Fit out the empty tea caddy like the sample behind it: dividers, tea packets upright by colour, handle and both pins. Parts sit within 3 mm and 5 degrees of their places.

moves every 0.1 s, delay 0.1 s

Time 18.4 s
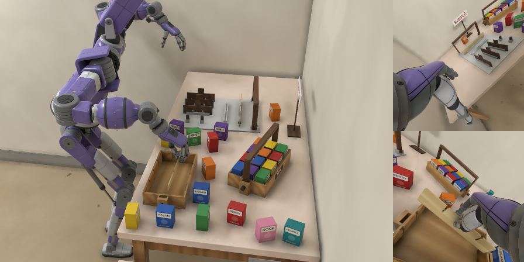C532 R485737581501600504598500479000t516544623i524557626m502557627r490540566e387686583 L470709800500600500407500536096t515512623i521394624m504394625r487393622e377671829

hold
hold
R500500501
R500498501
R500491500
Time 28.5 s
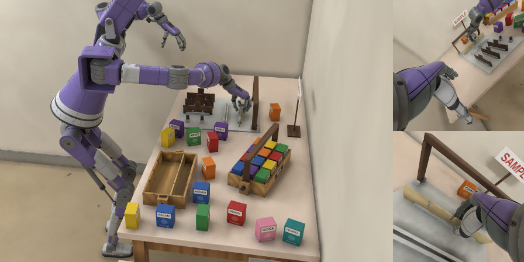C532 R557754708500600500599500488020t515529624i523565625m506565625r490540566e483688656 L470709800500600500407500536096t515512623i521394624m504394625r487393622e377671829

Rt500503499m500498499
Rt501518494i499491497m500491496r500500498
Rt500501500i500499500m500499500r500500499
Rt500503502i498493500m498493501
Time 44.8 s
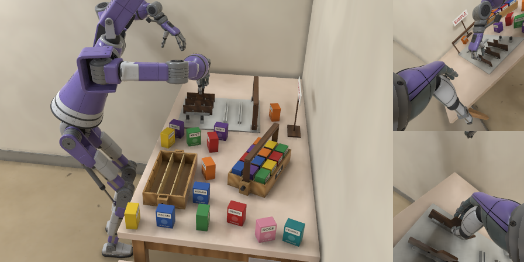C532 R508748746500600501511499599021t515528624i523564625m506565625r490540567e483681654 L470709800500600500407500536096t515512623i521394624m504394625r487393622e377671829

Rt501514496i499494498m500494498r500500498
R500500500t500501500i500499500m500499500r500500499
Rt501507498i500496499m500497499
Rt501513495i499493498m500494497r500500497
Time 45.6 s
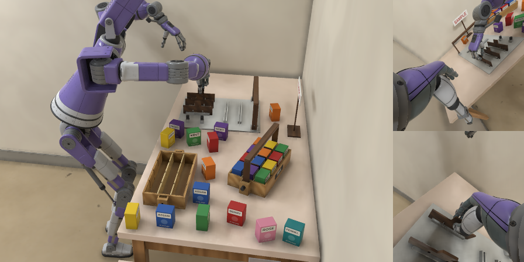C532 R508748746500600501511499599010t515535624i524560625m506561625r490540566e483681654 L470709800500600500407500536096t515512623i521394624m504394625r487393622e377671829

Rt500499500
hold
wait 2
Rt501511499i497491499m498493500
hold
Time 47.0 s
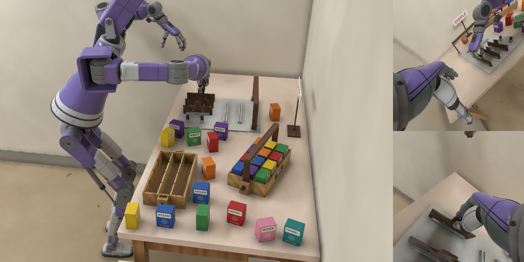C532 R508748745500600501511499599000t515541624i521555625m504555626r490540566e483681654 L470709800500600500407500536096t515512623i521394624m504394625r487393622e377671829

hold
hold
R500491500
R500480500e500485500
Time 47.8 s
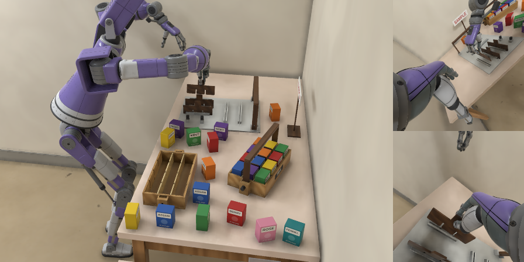C532 R508734745500600500512500599000t516542623i522556626m503555626r490540566e482674653 L470709800500600500407500536096t515512623i521394624m504394625r487393622e377671829

R500468500e497482499
R500478501
R500489501
R500497500
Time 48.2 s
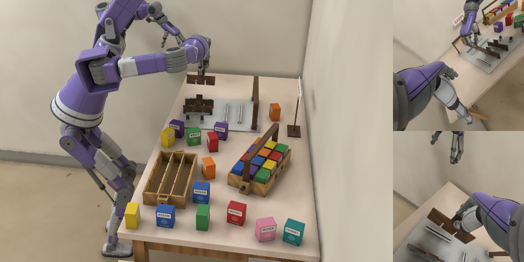C532 R508722745500600500511500599000t516543623i522556626m503555626r490540566e481667653 L470709800500600500407500536096t515512623i521394624m504394625r487393622e377671829

hold
hold
B500500499
B500500494
B500500485
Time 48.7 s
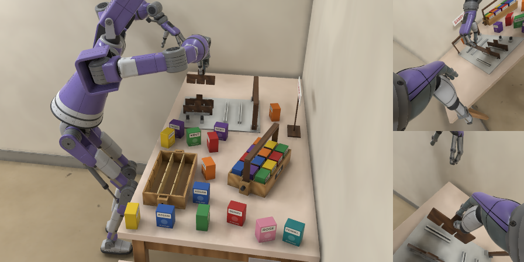C532 R509722745500600500512500599000t516543623i522556626m503555626r490540566e481667653 L470709800500600500407500536096t515512623i521394624m504394625r487393622e377671829

R500500500 B500500473
B500500461
B500500452
B500500443
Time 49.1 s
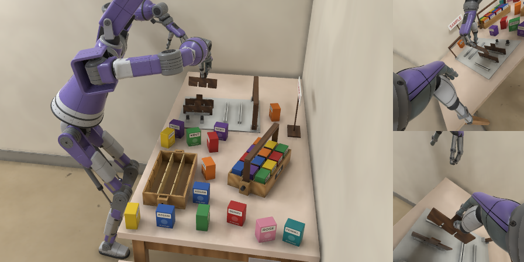C532 R512722731500600500523500597000t516543623i522556626m503555626r490540566e474667642 L480709790500600500411500546096t515512623i521394624m504394625r487393622e391671830

B500500437
B500500429
B500500426
B501501421
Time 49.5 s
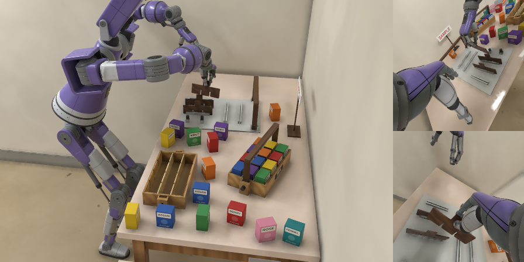C532 R514722709500600500539500592000t516543623i522556626m503555626r490540566e464667630 L493709773500600500421500561096t515512623i521394624m504394625r487393622e409671828

B501501420
B500500422
B500500425
B500500428
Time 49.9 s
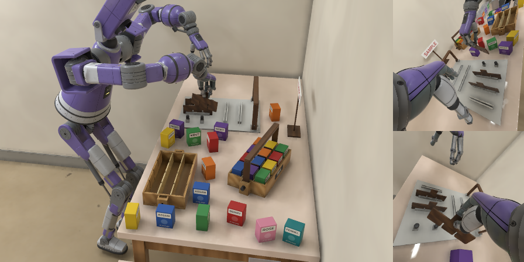C532 R511722676500600500562500578000t516543623i522556626m503555626r490540566e438667611 L507709743500600501440499580096t515512623i521394624m504394625r487393622e444671816

B500500433
B500500440
B501500448
B501500458
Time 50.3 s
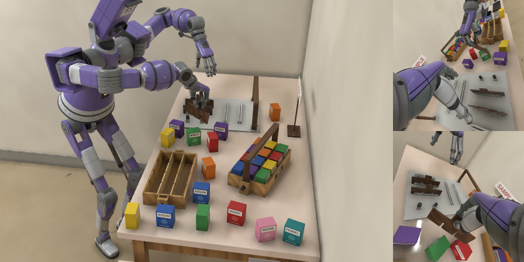C532 R504722656500600500574500567000t516543623i522556626m503555626r490540566e424667605 L511709722500600501454499589096t515512623i521394624m504394625r487393622e459671807

B500500468
B500500479
B500500490
hold
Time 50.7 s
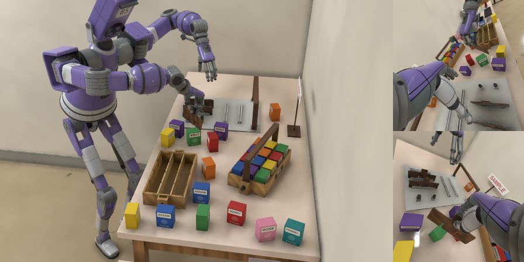C532 R499722646500600500580500560000t516543623i522556626m503555626r490540566e413667601 L512709711500600501462500592096t515512623i521394624m504394625r487393622e469671799

hold
R497500490500508500500 B500500500
R494500479500517500500
R491501470501524500500
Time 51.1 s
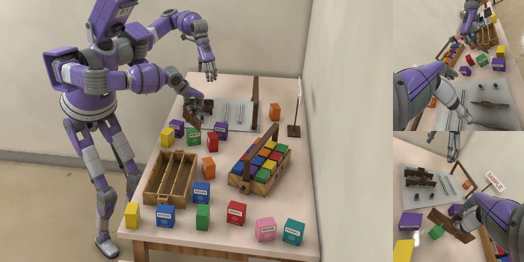C532 R498722643500600500585500553000t516543623i522556626m503555626r490540566e412666601 L512710712500600500462500592096t515512623i521394624m504394625r487393622e469671799

R490501465501527499500e477478492
R489500463501529499500
R489500464501529500500
R489501463501530500500
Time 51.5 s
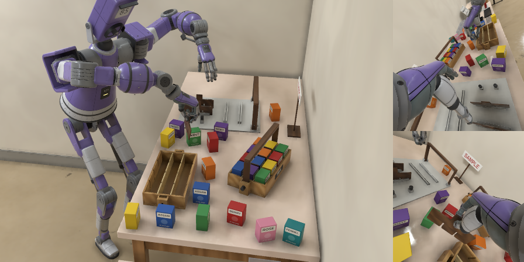C532 R493722626501600501599499510000t516543623i522556626m503555626r490540566e401656597 L512709712500600500462500592096t515512623i521394624m504394625r487393622e469671799

R490501463501530500500
R490501463500530500500e491487501
R489501463500530500500e493490501
R490501464501529499500e494494500
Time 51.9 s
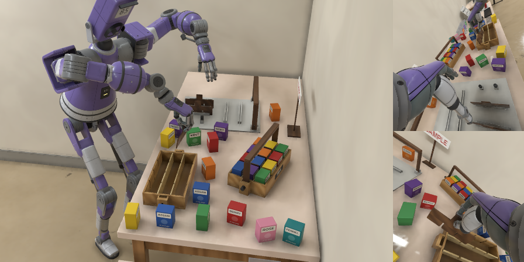C532 R489723612502600502596498471000t516543623i522556626m503555626r490540566e397652597 L512709711500600500462500592096t515512623i521394624m504394625r487393622e469671799

R490502464501529499500e497497500
R490501463500530500500e499497501
R489502463500530500500
R489502463500530500500e500509496
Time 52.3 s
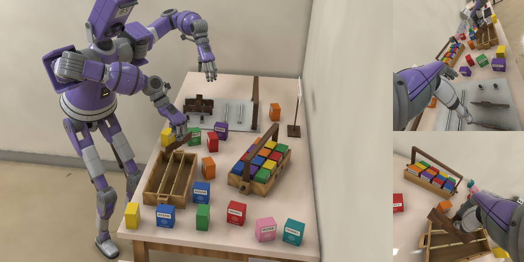C532 R485724596504600502575498433000t516543623i522556626m503555626r490540566e395650596 L512709711500600500462500592096t515512623i521394624m504394625r487393622e469671799

R489502463501529500500
R490503463501529500500
R490504463500530500500
R490505465500530500500
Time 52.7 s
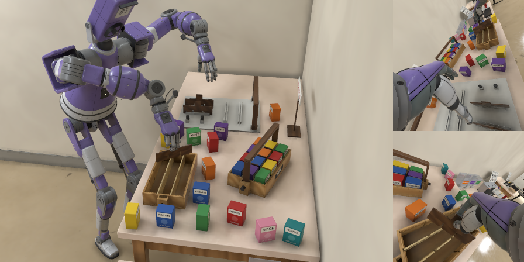C532 R480725578505600501534499406000t516543623i522556626m503555626r490540566e396654595 L512709711500600500462500592096t515512623i521394624m504394625r487393622e469671799

R490507465500529500500
R490510466500528500500e514510504
R492513471500526499500e516517502
R495515482500518500500e511521499
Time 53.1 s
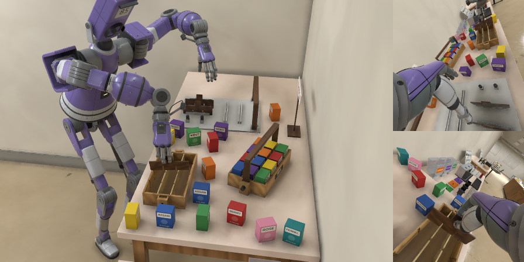C532 R476728565506600500497500400000t516543623i522556626m503555626r490540566e401658596 L512709711500600500462500592096t515512623i521394624m504394625r487393622e469671799

R497517491500511500500
R499511497500505500500
hold
hold
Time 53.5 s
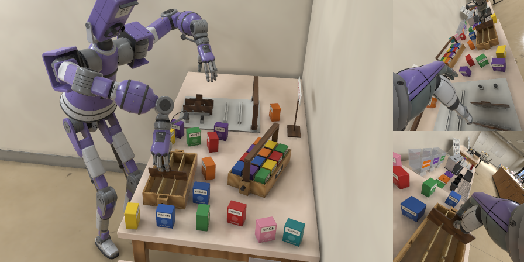C532 R475733561506600499482501402000t516543623i522556626m503555626r490540566e404664596 L512709711500600500462500592096t515512623i521394624m504394625r487393622e469671799

R500492501
R500485500499500500500
R500487500497499500500
R500495501494497501500
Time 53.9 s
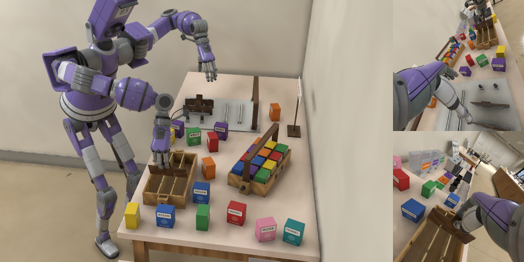C532 R475729561506600498482499402000t516543623i522556626m503555626r490540566e404663596 L512709711500600500462500592096t515512623i521394624m504394625r487393622e469671799

R500503502490495502500
R500507502488494502500
R500510501490496501500e501506498
R500510501495498501500e501510498
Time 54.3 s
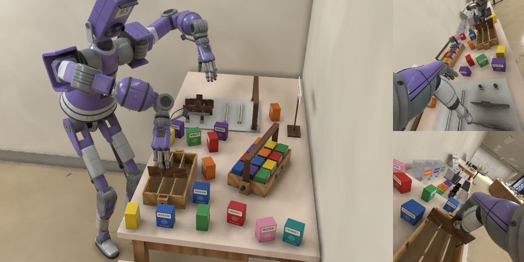C532 R475731561504599484489485402000t516543623i522556626m503555626r490540566e404662597 L512709712500600500462500592096t515512623i521394624m504394625r487393622e469671799

R500507500e500508498
R500502500499500500500
R500500500
hold
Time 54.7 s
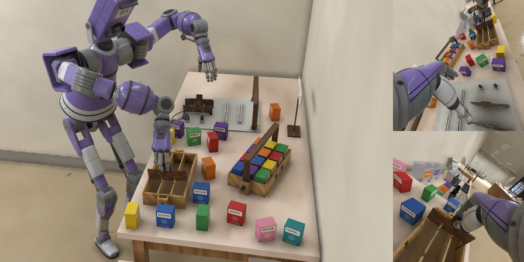C532 R475733561504598481490481402000t516543623i522556626m503555626r490540566e404665596 L512709711500600500462500592096t515512623i521394624m504394625r487393622e469671799

hold
R500502500
R500504500
R500505500
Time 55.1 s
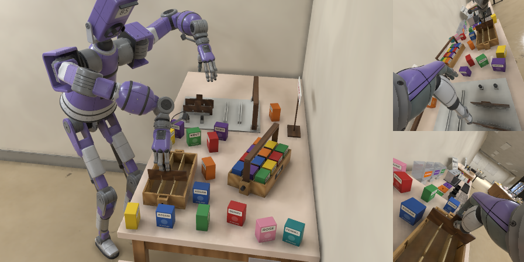C532 R475734561504598481490482402000t516543623i522556626m503555626r490540566e405665596 L512709711500600500462500592096t515512623i521394624m504394625r487393622e469671799

R500506500
R499505500
R499504500
R499503500
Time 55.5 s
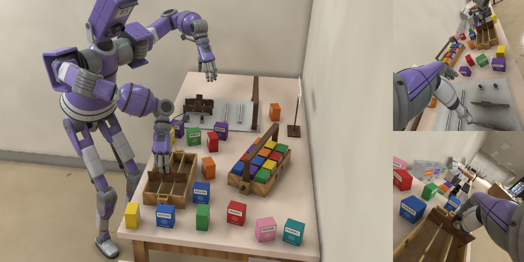C532 R475736561504598481490481402000t516543623i522556626m503555626r490540566e405666596 L512709711500600500462500592096t515512623i521394624m504394625r487393622e469671799

R500503500500500501500
R501502500501500503500
R502503500501500504500
R503503500500500503500
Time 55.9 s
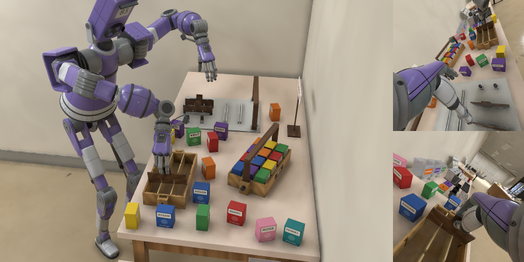C532 R475737561501598482491482402000t516543623i522556626m503555626r490540566e405667596 L512709711500600500462500592096t515512623i521394624m504394625r487393622e469671799

R503503500500500503500
R502503500
R501504500
R500505500
